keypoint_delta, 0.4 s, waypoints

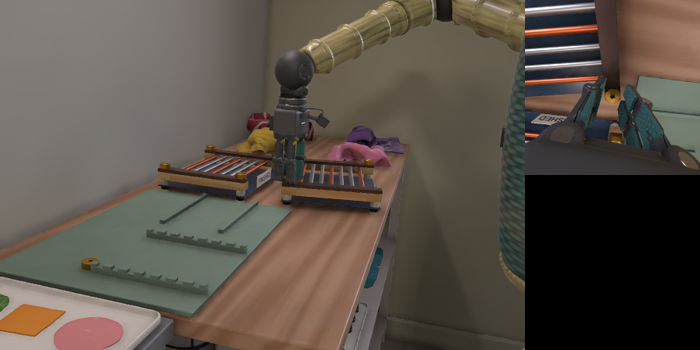R 74 289 1186, 1 100 0, -47 0 -88, 32. Base. Camera 366, 1 24 97, 100 -5 0

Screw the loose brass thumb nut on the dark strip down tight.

R500500500468500489530500512 B500500500
